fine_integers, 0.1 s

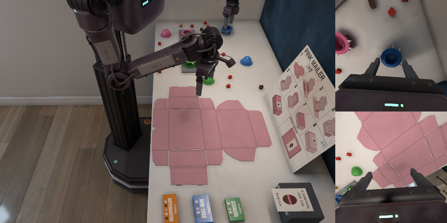R 375 2 984, 0 0 -100, 0 -100 0, 110. L 236 686 866, 1 -1 -100, 11 99 0, 64. Base. Camera 630 -743 1698, -33 57 -75, 87 49 -1
37548,234,98366,31394,1,-33,11000,23555,68600,86578,1722,31315,-83,6356,0,0,0

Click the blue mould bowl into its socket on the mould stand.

37570,250,98369,31406,1,-16,11000,23540,68632,86351,1720,31314,-73,6356,3,-13,-4
